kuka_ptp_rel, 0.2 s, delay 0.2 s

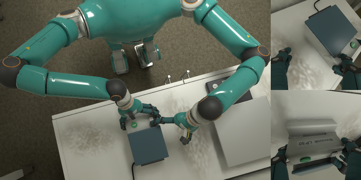R joints -9 146 64 121 -85 53 171, 509 -82 71, 49 23 -84, -13 97 19, 126, tips 0 -73 145, 12 75 145, -12 75 145. L joints 122 58 -55 97 -84 80 -61, 578 16 97, 21 -46 -86, -67 -71 21, 126, tips 0 75 145, 12 -74 147, -12 -74 147. Torso joints 247. Camera 504 -96 951, -14 3 -99, 27 96 -1

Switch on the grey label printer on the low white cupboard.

R: GRIP(116.3)
L: PTP_REL {A1 0.10, A2 0.03, A3 0.05, A4 -0.07, A5 0.10, A6 0.12, A7 -0.03}
